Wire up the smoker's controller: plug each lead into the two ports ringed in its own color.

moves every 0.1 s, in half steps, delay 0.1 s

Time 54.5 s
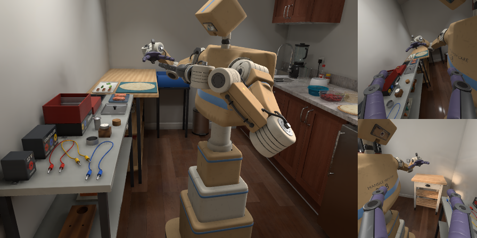C520 R476543573532507406405501468126t500426646i500574647e496570662 L503543489471507595593527526126t500575646i500426647e566571403

R503498501 L503498501
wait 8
Rt500501500i500499500
R502498499t500512500i500488500
R499498498
Rt500511499i500489499
Rt500507499i500490499
Rt500506500i500489500
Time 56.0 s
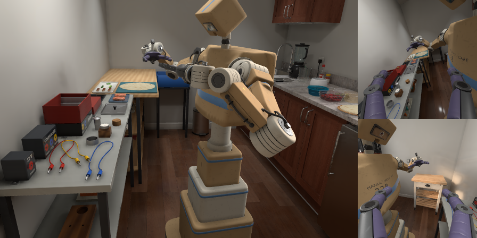C520 R475543573532507406405501468107t500438646i500561647e496570662 L503543489471507595593527526126t500575646i500426647e566571403

Rt500505500i500488500
Rt500506500i500488499
Rt500507500i500488495
R505498502t500508500i500488489
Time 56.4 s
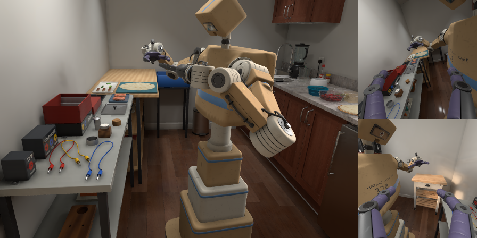C520 R475543573532507406405501468087t500445646i500548646e496570662 L503543489471507595593527526126t500575646i500426647e566571403

R505496502t500508500i500490489
Rt500508497i500496493
Rt500508493i500497494
Rt500508491
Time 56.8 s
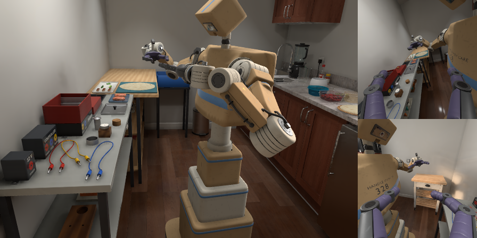C520 R476543573532507406405501468063t500455645i500535635e496570662 L503543489471507595593527526126t500575646i500426647e566571403

Rt500505493
R504498500t500504495
Rt500503496
Rt500503496 B500501505
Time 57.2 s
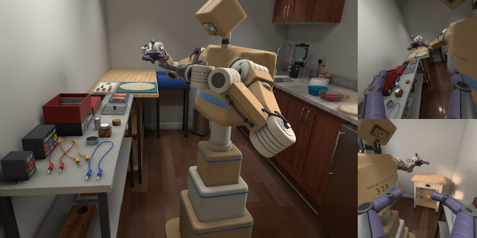C520 R476543573532507406405501468053t500463636i500533632e496570662 L503543489471507595593527526126t500575646i500426647e566571403

Rt500502500i500497499 B500501512
Rt500505501i500490497 B500502521
Rt500500499i500500501 B500504530
Rt500500497 B501505538
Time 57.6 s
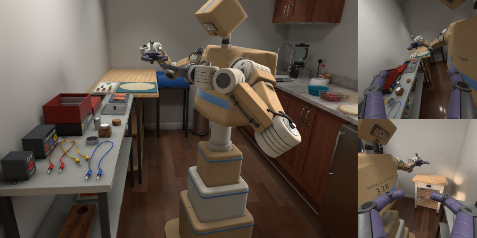C520 R475543570536507407407501464047t500467634i500530631e492570659 L504543487468507594592527529126t500575646i500426647e571571402

B501505546
B501506554
B500507559
Ri500501500 B500508565
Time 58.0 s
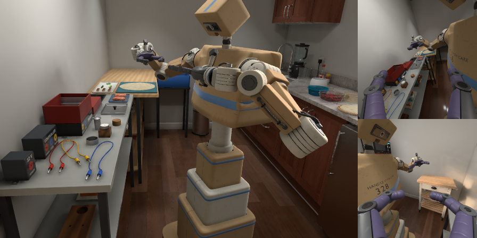C520 R471543556548507413412501452049t500467631i500532632e476570647 L512543477455507589587527542126t500575646i500426647e590571403

B501509571
B501509574
B500509577
B500510578
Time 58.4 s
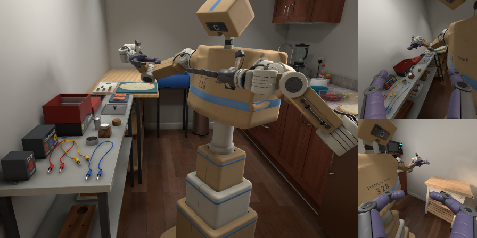C520 R471543533566507425425501434049t500467631i500533632e456570623 L528543466437507577576527559126t500575646i500426647e619571410

B501510580
L504498500 B501509580
B500509580
B500510576
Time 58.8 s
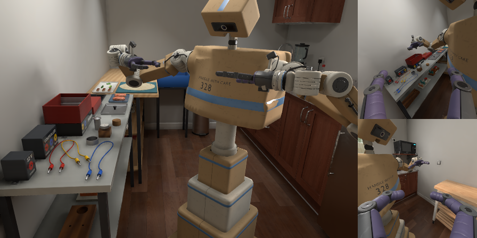C520 R476543508582507444443501418050t500467631i500533632e440570592 L548543456420507560559527576126t500575646i500426647e650572425

B501510575
B501508570
B500507565
B500507561
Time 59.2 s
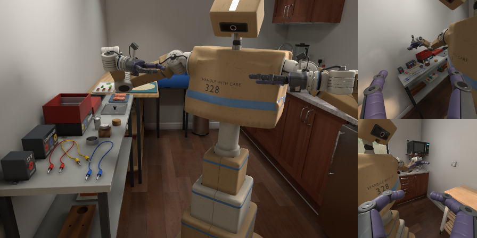C520 R486543487593507464463501407050t500467631i500533632e432570560 L568543452409507540540527588126t500575646i500426647e675572445

B500507555
B501506547
B501505539
B500504531
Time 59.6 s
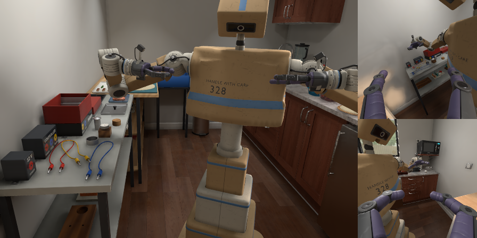C520 R497543473598507480480501402050t500467631i500533632e431570536 L583543453403507524525527593126t500575646i500426647e690572463

B500502522
B500501514
hold
hold
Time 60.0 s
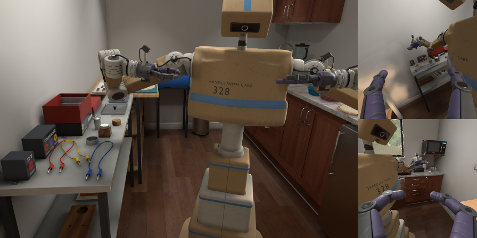C520 R502543467599507487487501401050t500467631i500533632e432570525 L590543454402507517518527595126t500575646i500426647e695572472

B500500500
hold
R502494504499498498500
R503486505497496495500
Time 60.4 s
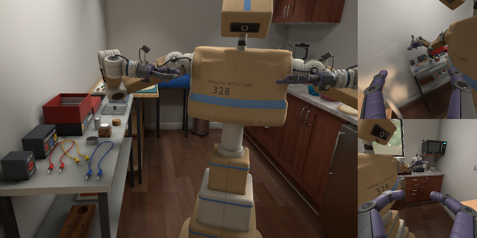C520 R502543467599507487487501401050t500467631i500533632e432570525 L590543454402507517518527595126t500575646i500426647e695571472

R503480507496494491500
R503474510492490488500e509512478
R502466513490486485500e514516469
R501460515489484483500e519518466
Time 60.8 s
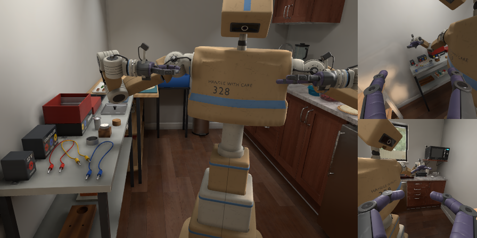C520 R502539469600499493493498400050t500467631i500533632e433572522 L590543454402507517518527595126t500575646i500426647e695572472

R500454518488482479500e521518461
R498450523486478476500e524518457
R493446528483474470500e530520452
R488442530482470467500e536520445
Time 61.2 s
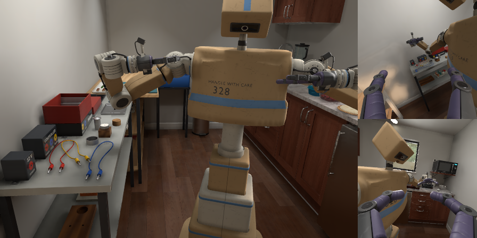C520 R502528473598482510507488401050t500467631i500533632e437576514 L590543454402507517518527595126t500575646i500426647e695571472

R483442533481468465500e542518440
R475442536477464462500e550514434
R468442540475458459500e555508429
R461446539475454457500e564502429
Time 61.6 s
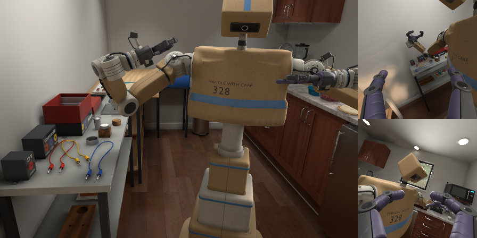C520 R497515481584461538526467409050t500467631i500533632e446580501 L590543454402507517518527595126t500575646i500426647e695571472

R453454536473452453500e571496426
R441460533469450446500e577492425
R428466526462454436500e587482431
R411472519453470412500e590474434
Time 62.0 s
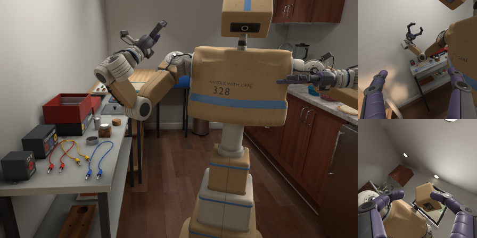C520 R484505489546449573537436432050t500467631i500533632e462579485 L590543454402507517518527595126t500575646i500426647e695572472

R389486514444502371500e586468443
R381504515447540341500e568472461
R381520520465564330500e547484477
R379534525477574324500e533490486
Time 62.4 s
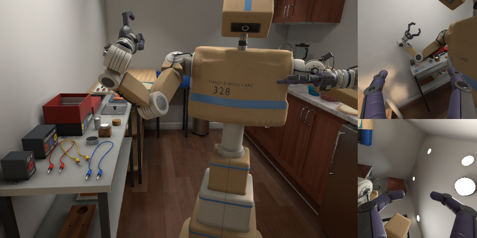C520 R459504492511459591451418469050t500467631i500533632e478573473 L590543453402507517518527595126t500575646i500426647e695572472

R380546532487574322500
R383558539491574320500
R385566547493576312500
R391564559493576312500
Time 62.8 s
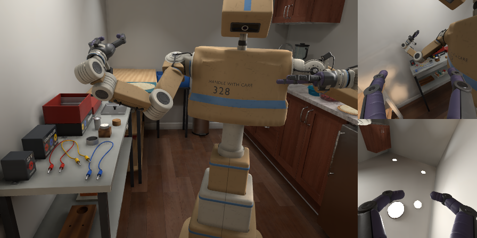C520 R434516499508457590409533524050t500467631i500533632e483572471 L590543454402507517518527595126t500575646i500426647e695571472

R400556573493576315500
R412544585491570325500
R424538595486564333500
R440536600482556344500
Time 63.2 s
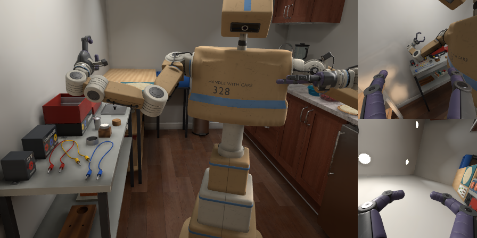C520 R414527514500458591529587540050t500467631i500533632e479568471 L590543454402507517518527595126t500575646i500426647e695572472

R450540608476552345500
R464544609470546350500
R478550606464536357500
R491556600458526363500
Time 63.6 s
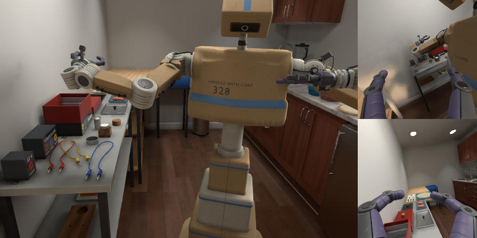C520 R404537536499478598600508503050t500467631i500533632e470561472 L590543454402507517518527595126t500575646i500426647e695572472

R503562594450518369500
R512564581440506380500
R519562566432494397500
R521558552423482415500
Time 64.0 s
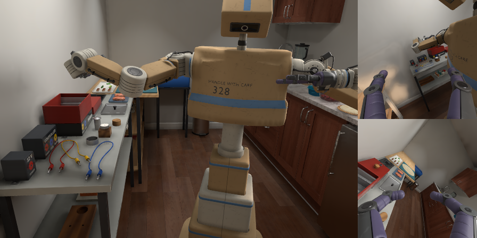C520 R405553554506518598564424510050t500467631i500533632e460552475 L590543454402507517518527595126t500575646i500426647e695572472

R514546538418472442500
R504532527420468468500e475388532
R499520521429468487500e487386537
R494514516438468501500e493398541
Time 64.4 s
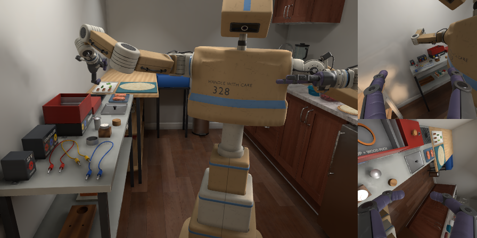C520 R407564561502568573526429565050t500467631i500533632e453531481 L590543454402507517518527595126t500575646i500426647e695572472

R493512512446470508500e496410546
R492510511452472512500e498420550
R494510510459474516500e498430555
R494510510464476517500e499438554
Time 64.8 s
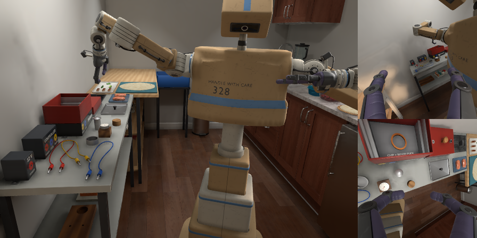C520 R405567562484590540512462592050t500467631i500533632e451511492 L590543454402507517518527595126t500575646i500426647e695572472

R495508507469478519500e500446555
R495508507474480519500e502454555
R496508506476482518500e501462553
R496506506480486519500e501468548
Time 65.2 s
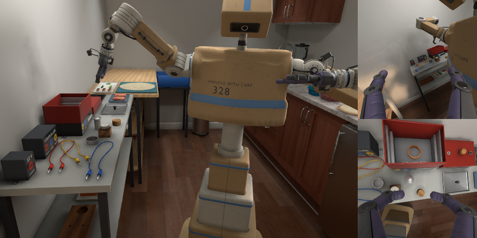C520 R403570563466593514500485599050t500467631i500533632e451498504 L590543454402507517518527595126t500575646i500426647e695572472

R498506505484490517500
R498506505487490515500e501478539
R500504504491492513500
R501504506493494512500
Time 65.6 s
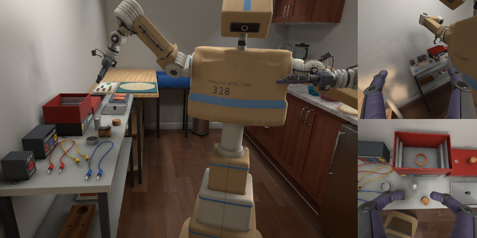C520 R402572563454589500492496600050t500467631i500533632e451492515 L590543454402507517518527595126t500575646i500426647e695571472

R501504506494496510500e502488528
R502502504495498507500
R501500502496498506500
R501500502
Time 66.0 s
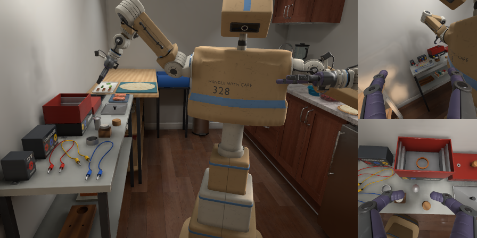C520 R402573564448585495490499599050t500467631i500533632e452490521 L590543454402507517518527595126t500575646i500426647e695571472

hold
hold
L502500504
R501506502e497510499 L502506504e501506502
R501518502e495526498 L501518502e502518499
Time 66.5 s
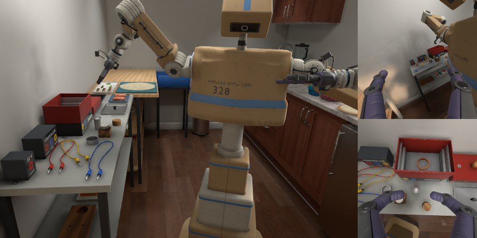C520 R402573563447585495489500599050t500467631i500533632e452490522 L590543454402507517518527595126t500575646i500426647e695572472

R501530502e494542496 L501530502e502530499
R501542502e491550495 L501540502e503538501
R501550502e488554497 L501550502e503542505
R501548502e488552499 L501550502e503544505
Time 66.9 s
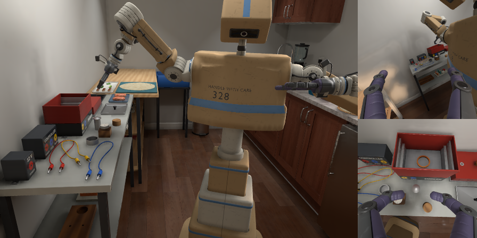C520 R402580564447585495490500599050t500467631i500533632e450498521 L590550454402507517518527595126t500575646i500426647e696578473

R502540504e495546498 L501540502e501540502
R502536504e496544497 L503536501e502538499
R503536501e496544497 L504538503e502540499
R500538500e496546495 L502540504e500540500
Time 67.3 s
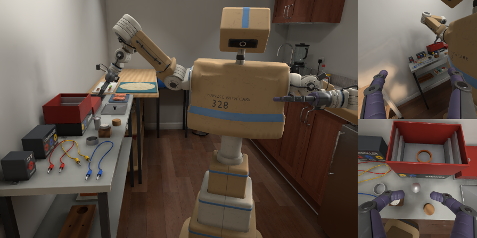C520 R402590564447585495489500599050t500467631i500533632e448509521 L590560454402507517518527595126t500575646i500426647e696587473

R501538502e495544498 L501538502e502538499
R501536502e496542497 L501534502e501536497
R501534502e496542497 L501534502e501536497
R501536502e496542497 L501536502e502538499
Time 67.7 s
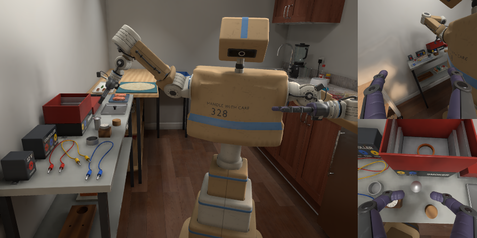C520 R402599563447585495489500599050t500467631i500533632e447519520 L590569454402507517518527595126t500575646i500426647e696596473

R501538502e497542499 L502538504e502540499
R502538504e495546498 L502538504e500542500
R502536504e495544498 L501536502e502538499
R501530502e498540496 L501530502e503534496
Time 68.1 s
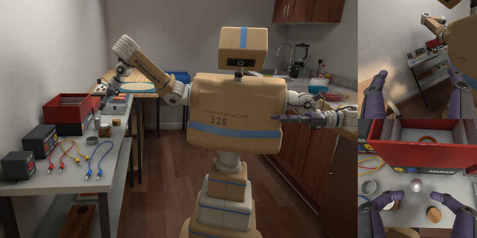C520 R402608564447585495490500599050t500467631i500533632e446528520 L590578454402507517518527595126t500575646i500426647e696605473

R501520502e500534496 L502520504e502526495
Re499518498
hold
hold
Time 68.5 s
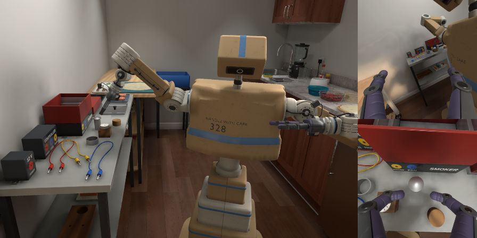C520 R401613564447585495489500599050t500467631i500533632e446535520 L590583454402507517518527595126t500575646i500426647e697610473

hold
hold
R500508500
R497518499e502500504
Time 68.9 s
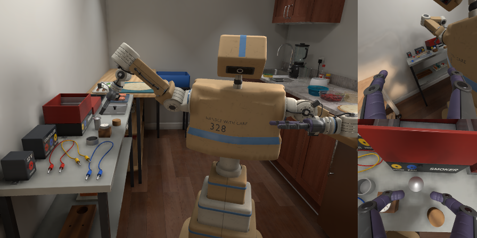C520 R401613564447585495489500599050t500467631i500533632e446535520 L590583454402507517518527595126t500575646i500426647e697610473

R489530496e502498508
R485540496498500501500
R480546496
R479546497
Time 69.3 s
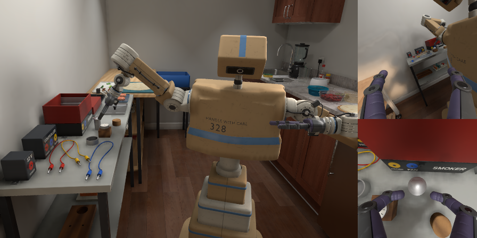C520 R399621563447585494489501599050t500467631i500533632e445536521 L590583454402507517518527595126t500575646i500426647e697610473

R481538498
R487526500
R492514502
R498506501
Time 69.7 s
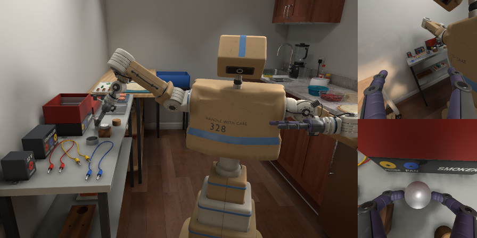C520 R395629562447585494489500599050t500467631i500533632e440541523 L589583454402507517518527595126t500575646i500426647e697610473

R501500502
hold
hold
Rt500505499i500495499
hold
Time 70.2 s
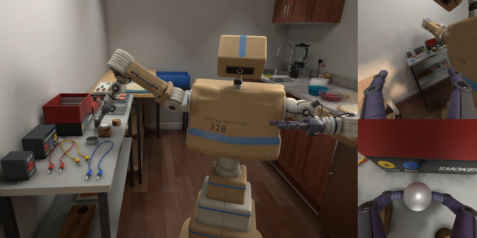C520 R394629562447585494489500599050t500467631i500533632e440542523 L590583454402507517518527595126t500575646i500426647e697610473

Rt500504499
Rt500505500i500496499
Rt500507500i500494499
hold
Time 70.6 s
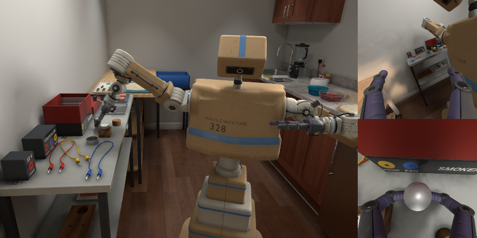C520 R394629562447585494489500599038t500473630i500527631e440542523 L590583454402507517518527595126t500575646i500426647e697610473

Ri500495500
Ri500495500
Rt500497499i500499499
Rt500500498i500495497
Rt500504497i500491495
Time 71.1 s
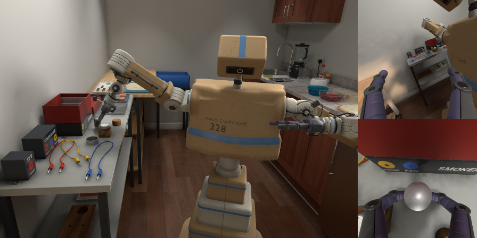C520 R394629562447585494489500599029t500477630i500522631e440542523 L590583454402507517518527595126t500575646i500426647e697610473

Rt500506497i500489495
hold
R504496503t500508497i500489496
R506496504
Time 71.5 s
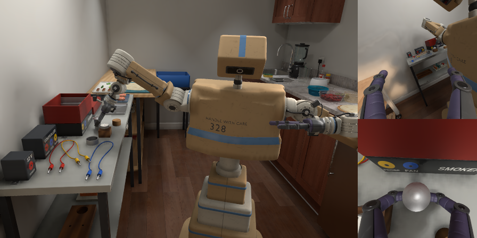C520 R394629562447585494489500599026t500477629i500519629e440542523 L589583454402507517518527595126t500575646i500426647e697610473

R510496506
R515496508
R520496510
R522496514
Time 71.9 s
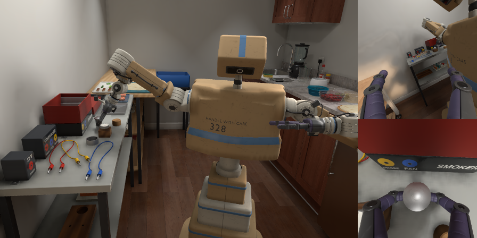C520 R396629563447585494489500599026t500478629i500520629e440541524 L589583454402507517518527595126t500575646i500426647e697610473

R525496515
R522498514
R520498513
R516498510
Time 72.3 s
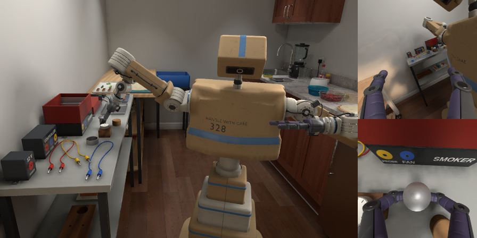C520 R401629565447585494489500599026t500478629i500520629e440541526 L590583454402507517518527595126t500575646i500426647e697610473

R512498506
R506498504502502499500
hold
R501496502500500500500
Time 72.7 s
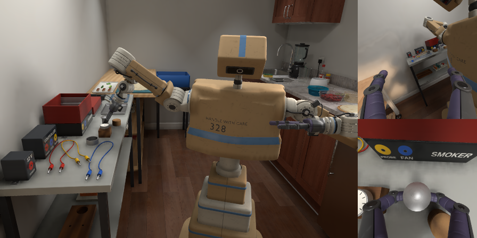C520 R403629567447585495490500599026t500478629i500520629e440540527 L590583454402507517518527595126t500575646i500426647e697610473

hold
R502498504
Rt500506498i500491497
Rt500502499i500497499
